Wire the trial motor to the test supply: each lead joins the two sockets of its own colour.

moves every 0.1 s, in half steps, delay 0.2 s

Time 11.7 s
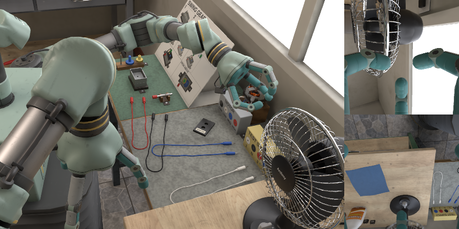C540 R472618344500600500524500597142t500418647i571541647m429541647e440592291 L562628419568537437545547576032t500525633i521488633m479488633e483629510

L465650593542478562500e497500505
L459634596541478556500e498500503
L454618592539480552500e499502502
L451600590537482548500e498502503
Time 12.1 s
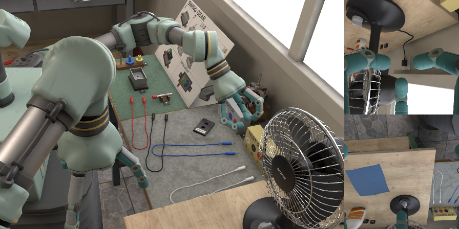C540 R472618344500600500524500597142t500418647i571541647m429541647e440592291 L558656434554572457518540590032t500525633i521488633m479488633e482630512

L448586583533484543500e503506500
L449572579531486539500
L451562573529488535500
L455550566524492532500e499502502
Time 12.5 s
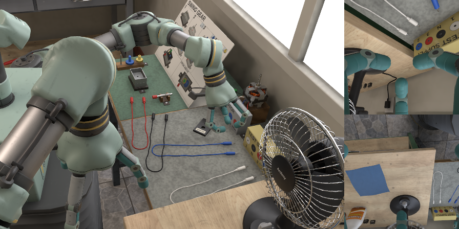C540 R472618344500600500524500597142t500418647i571541647m429541647e439592291 L550674449536591478500524597032t500525633i521488633m479488633e482630513

L460540560522492528500e500504500
L464530551518494523500e503510500
L470524542516496519500
L474518533514496515500
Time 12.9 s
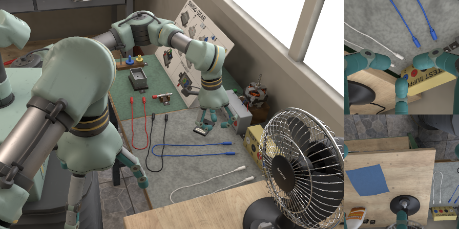C540 R472618344500600500524500597142t500418647i571541647m429541647e440592291 L543683460520598492492509599032t500525633i521488633m479488633e481630514

L480512528511498513500
L486506517507498507500
hold
L495500504
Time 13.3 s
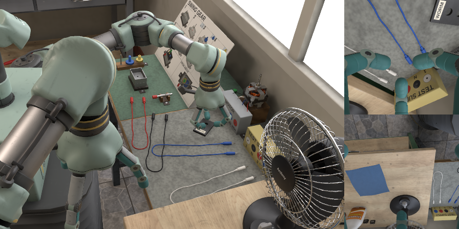C540 R472618344500600500524500597142t500418647i571541647m429541647e439592291 L539686465511599500490501599032t500525633i521488633m479488633e481630514

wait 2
L507506505500500497500
L520514510501500496500
L541532515500500493500
L559548520500500493500
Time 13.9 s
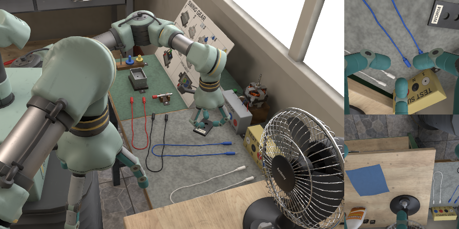C540 R472618344500600500524500597142t500418647i571541647m429541647e439592291 L538686466510599501489500599032t500525633i521488633m479488633e481630514

L569566524500500493500
L570578525
L564582524500500500500
L555580519499500504500
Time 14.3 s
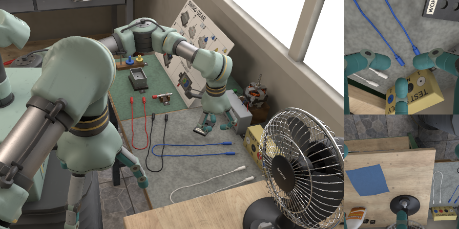C540 R472618344500600500524500597142t500418647i571541647m429541647e440592291 L547694469514599501489500599032t500525633i521488633m479488633e483637512

L540566513501500506500
L526548509501500506500
L513528506
hold
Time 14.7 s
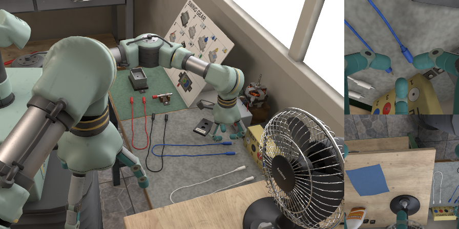C540 R472618344500600500524500597142t500418647i571541647m429541647e439592291 L557707472512599501489500599032t500525633i521488633m479488633e488647506

hold
hold
hold
L496508499
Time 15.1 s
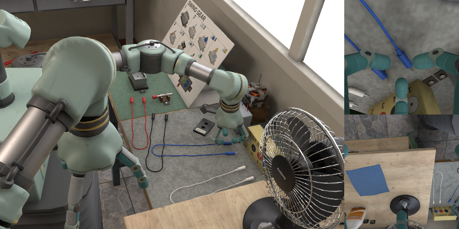C540 R472618344500600500524500597142t500418647i571541647m429541647e439592291 L559711473510599502489500599032t500525633i521488633m479488633e489649503

L494520498
L494528498
L494528501
L496524502
L496518502
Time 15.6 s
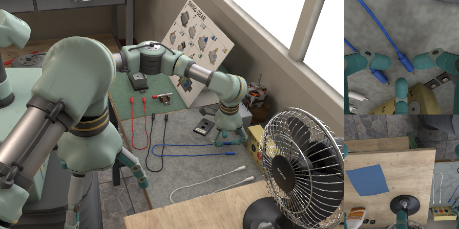C540 R472618344500600500524500597142t500418647i571541647m429541647e439592291 L558713472511599502489500599032t500525633i521488633m479488633e489651503

hold
hold
L499502502
Lt500494500i497502501m504503500
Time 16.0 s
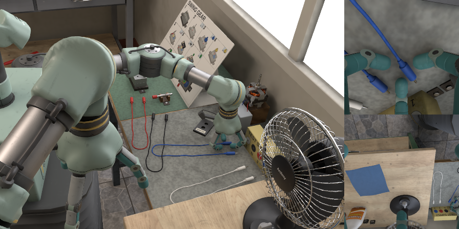C540 R472618344500600500524500597142t500418647i571541647m429541647e439592291 L558717473511599501489500599032t500525633i520488632m479488633e489653503

hold
Lm504503500
Lt500496500i496502501m505502500
Lt500497500i496502500m505502500
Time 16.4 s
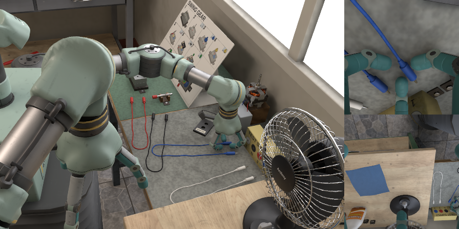C540 R472618344500600500524500597142t500418647i571541647m429541647e440592291 L558717472511599501489500599026t500520633i519489632m482490633e489653503

Lt500497500i496502500m505502500
Lt500496500i496502501m504503500
Lt500501500i496502501m500501500
Li496502501
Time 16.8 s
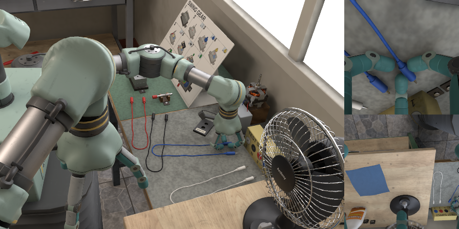C540 R472618344500600500524500597142t500418647i571541647m429541647e440592291 L558717472510599501489500599018t500517633i516491632m486492633e489653503

Li496503500m499500499
Li496503500
Li496503500
Lt500499500i500501500m501501500
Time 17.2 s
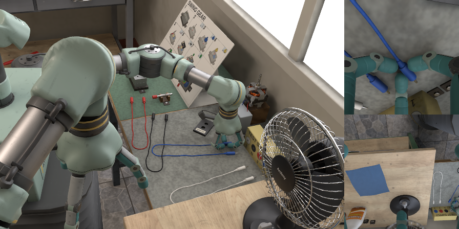C540 R472618344500600500524500597142t500418647i571541647m429541647e440592291 L558717472511599501489500599015t500518633i511493632m487492633e489653503

Lt500489494i489506491m513508491
Lt500481486i480512479m523513479
Lt500476480i474516469m526516470
L497494500i475516471m524516472
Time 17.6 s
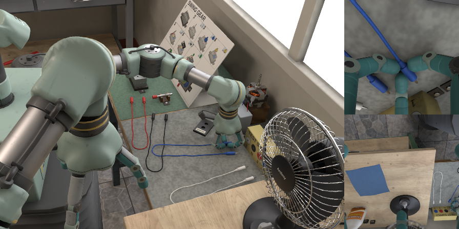C540 R472618344500600500524500597142t500418647i571541647m429541647e440592291 L558717472511599501489500599013t500517633i509494632m487492632e489653503

L497486500t500479485i477516475m521516476
L497476500t500483489i480514480m518514481
L497468500t500484490i482513482m516513483
L497464500t500483489i481514481m517514482
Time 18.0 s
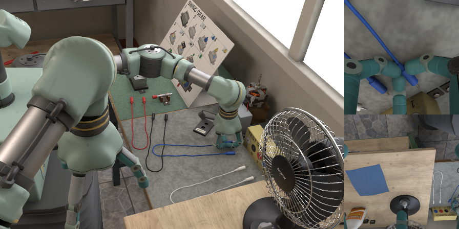C540 R472618344500600500524500597142t500418647i571541647m429541647e439592291 L558717473511599502489500599004t500513630i506494630m494493630e489653503

L497462500
L496468502
hold
hold
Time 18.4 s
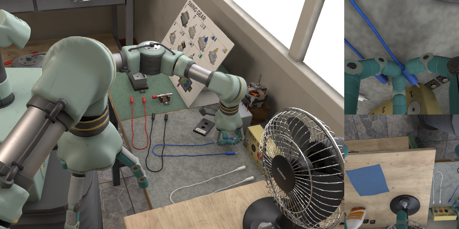C540 R472618344500600500524500597142t500418647i571541647m429541647e439592291 L558712472511599502489500599004t500513631i506494631m495493631e489650503

hold
hold
L492482504500502497500
L484466508499502494500
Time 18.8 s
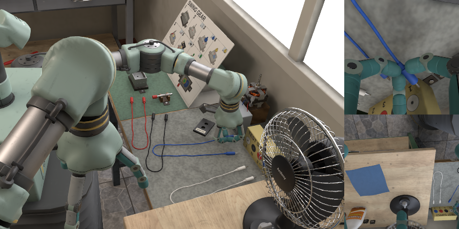C540 R472618344500600500524500597142t500418647i571541647m429541647e439592291 L558710473511599502489500599004t500513631i506494631m495493631e489649503

L471438521501504488500
L457424536503506482500
L445430564505508476500
L440456588506508475500
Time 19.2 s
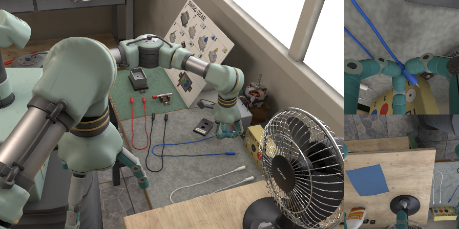C540 R473618344499600500524500597142t500418647i571541647m429541647e439592291 L557706474513599501490500600004t500513631i506494631m495493631e487647507

L449498603505506476500
L461532603504506481500
L478552585502504487500
L496556564501502491500
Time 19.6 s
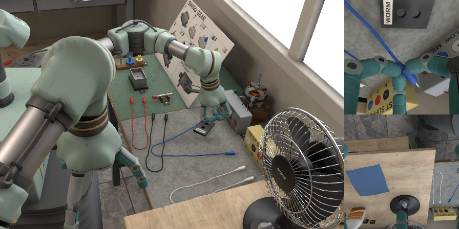C540 R472618344500600500524500597142t500418647i571541647m429541647e439592291 L549697486527596504494498600004t500513631i506494631m495493631e476643525

L508550540
L514544525
L511528513501500498500
hold
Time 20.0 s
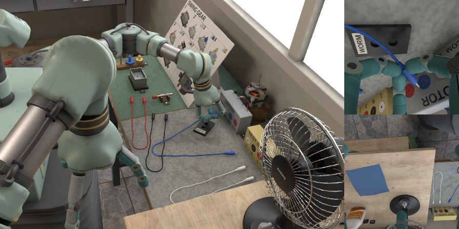C540 R472618344500600500524500597142t500418647i571541647m429541647e440592291 L547707498533594504496497600004t500513631i506494631m495493631e468650533

hold
hold
hold
hold
hold
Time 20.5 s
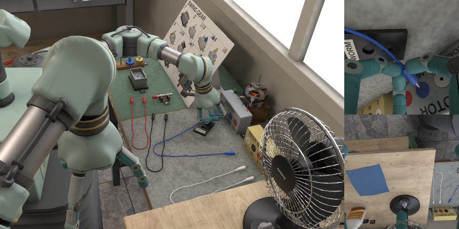C540 R472618344500600500524500597142t500418647i571541647m429541647e440592291 L549710499533594504496497600004t500513631i506494631m495493631e468653533

hold
L500496500
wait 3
L507500500
L518502498
L526504499501500498500
